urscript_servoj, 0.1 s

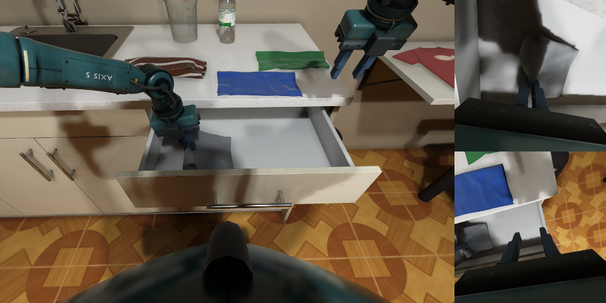R joints 105 47 -91 88 -90 89 41, 555 -261 1033, 26 0 -96, 0 -100 0, 39. L joints 103 25 -126 85 -66 50 48, 525 107 829, 5 -21 -98, 0 -98 21, 9. Torso joints 342. Base. Head 0 48. Camera 108 0 1268, 67 0 -74, 0 -100 0
servoj([1.8361, 0.8259, -1.5865, 1.5405, -1.5694, 1.5511, 0.7157]) # right
rq_move(166) # right
servoj([1.7976, 0.4422, -2.2014, 1.4756, -1.1590, 0.8796, 0.8329]) # left
rq_move(235) # left
set_torso([0.342])
set_base([0.000, 0.000, 0.0000])
set_head([0.0016, 0.8376])

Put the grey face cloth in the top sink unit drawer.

servoj([1.7734, 0.4950, -2.1988, 1.4817, -1.1603, 0.8587, 0.7836]) # left
rq_move(241) # left
set_head([0.0020, 0.8358])
